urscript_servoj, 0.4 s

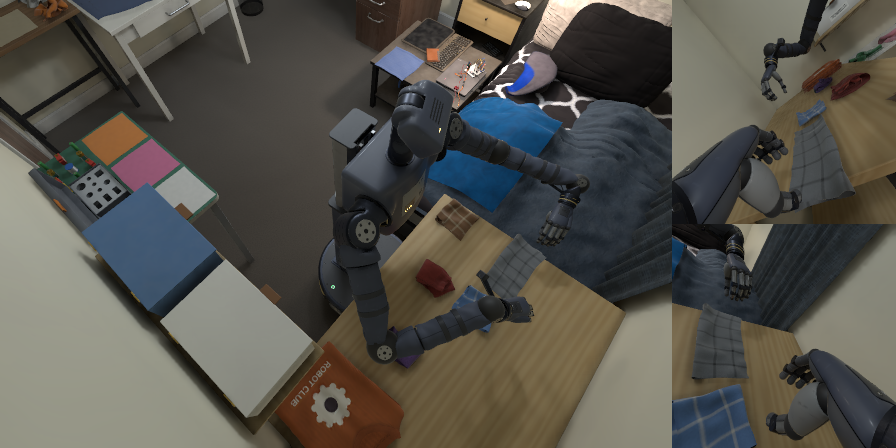R joints 54 36 -61 104 54 -58 12, 552 -45 142, 9 11 -99, 67 73 14, 50, tips 15 14 125, 21 79 126, 4 80 125, -13 80 121, -27 82 110. L joints 35 39 -17 54 107 -93 -95, 542 318 64, 6 -47 -88, -10 87 -47, 52, tips 15 -13 124, 21 -80 125, 4 -81 125, -12 -81 122, -28 -83 110. Torso joints 720. Base. Camera 301 -566 1310, -29 33 -90, 79 62 -3
servoj([0.9382, 0.6200, -1.0585, 1.8230, 0.9488, -1.0116, 0.2134]) # right
rq_move(121) # right
set_thumb([0.015, 0.014, 0.125]) # right
set_index([0.021, 0.079, 0.126]) # right
set_middle([0.004, 0.080, 0.125]) # right
set_ring([-0.013, 0.080, 0.121]) # right
set_little([-0.027, 0.082, 0.110]) # right
servoj([0.6120, 0.6852, -0.2956, 0.9350, 1.8605, -1.6152, -1.6560]) # left
rq_move(117) # left
set_thumb([0.015, -0.013, 0.124]) # left
set_index([0.021, -0.080, 0.125]) # left
set_middle([0.004, -0.081, 0.125]) # left
set_ring([-0.012, -0.081, 0.122]) # left
set_little([-0.028, -0.083, 0.110]) # left
set_torso([0.720])
set_base([0.000, 0.000, 0.0000])

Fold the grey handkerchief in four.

rq_move(120) # right
servoj([0.5383, 0.6409, -0.2419, 0.8624, 1.8911, -1.5552, -1.7479]) # left
set_base([0.000, 0.000, -0.0002])
